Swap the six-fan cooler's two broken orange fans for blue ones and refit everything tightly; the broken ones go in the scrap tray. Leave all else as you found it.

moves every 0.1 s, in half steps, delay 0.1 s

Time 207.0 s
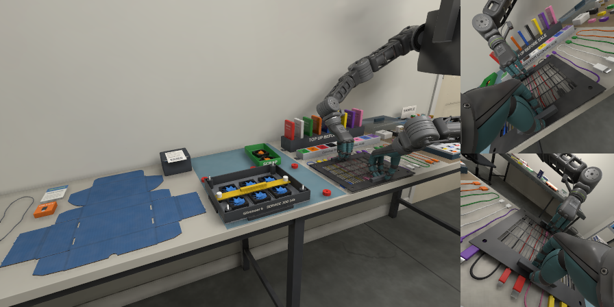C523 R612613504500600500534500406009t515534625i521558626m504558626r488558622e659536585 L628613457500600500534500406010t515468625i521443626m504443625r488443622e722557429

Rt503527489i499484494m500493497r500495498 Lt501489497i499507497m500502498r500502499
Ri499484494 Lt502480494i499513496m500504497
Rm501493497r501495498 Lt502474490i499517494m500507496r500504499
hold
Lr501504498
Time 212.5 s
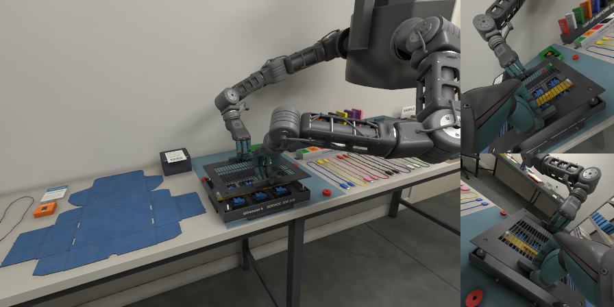C523 R503593471500600500535500406006t515536624i521557626m504558625r488557622e547527559 L520593425500600500534500406007t514465624i517444625m504443625r488443622e613553388

R501534502t502525490i498483493m500494497r501494498 L500534500
R500528500 L500528500500500500500
R498522501 L499520498
R500514500 L499516498
R500510500500502500500 L500512500
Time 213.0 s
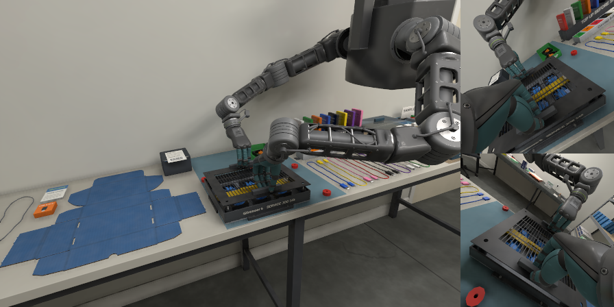C523 R503600471500600500535500406006t515536624i519557626m504557625r488557622e549531557 L520600425500600500534500406007t514466624i517445625m503444625r488443622e613555390

R498508501 L500510500t505476490i503519491m501504498
R498510501 L500510500
R500510500 L499510498
R500512500 L502512499t502476490i498517492r500503499
R499512498 L502512499
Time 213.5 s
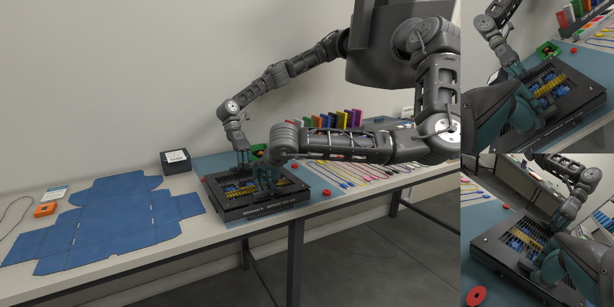C523 R503603471500600500535500406006t515536624i519557626m504557625r488557622e549532556 L520603425500600500534500406007t516466624i520445625m504443625r487443622e614556391

R497510499 L502512499
R498508501 L499508498i501519492
L500504500
hold
R500500500 Li502520491
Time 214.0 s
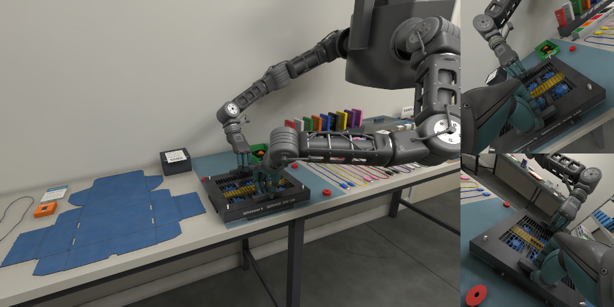C523 R503604471500600500535500406006t514536624i519557626m504557625r488557622e550533555 L520605425500600500534500406007t514465624i517445625m504443625r487443622e614556391

L499500498
Li500519492m500504499
Re504510500 Li495514494
Re511522498
Re514530496
